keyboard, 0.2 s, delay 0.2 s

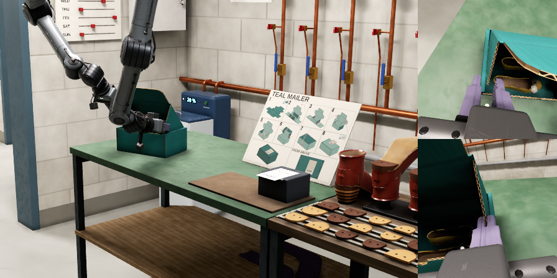R -164 485 2295, 49 26 83, 86 0 -50, 2. L -363 441 2391, 36 76 54, 83 1 -56, 21. Base. Camera 1405, 0 23 97, 100 -1 0

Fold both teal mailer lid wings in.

R> x2 L> a17 r22 w18 e19 j2 z44
